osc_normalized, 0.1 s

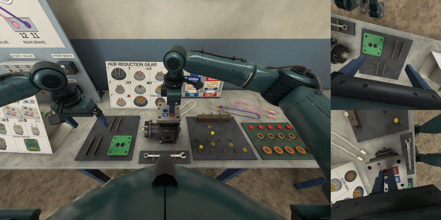R 443 -28 991, 1 1 -100, -100 0 -1, 10. L 370 296 975, 0 0 -100, 0 100 0, 110. Base. Head 0 46. Camera 108 0 1325, 70 0 -72, 0 -100 0

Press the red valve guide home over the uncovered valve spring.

[0.001, 0.002, -0.003, 0.000, 0.000, 0.000, 0.99, 0.000, 0.000, 0.000, 0.000, 0.000, 0.000, -1.00, 0.000, 0.000, 0.000, 0.000, 0.000]
